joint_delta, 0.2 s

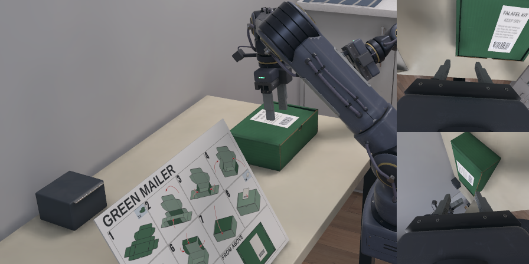R joints 94 72 103 126 127 -40 -99, 415 -207 167, 54 75 -39, -55 -4 -83, 60. L joints -4 41 37 87 -36 80 55, 448 34 160, -10 -1 -99, 7 -100 0, 60. Torso joints 458. Base. Camera -302 1328 832, 55 -71 -44, -81 -59 -6

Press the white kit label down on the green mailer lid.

done
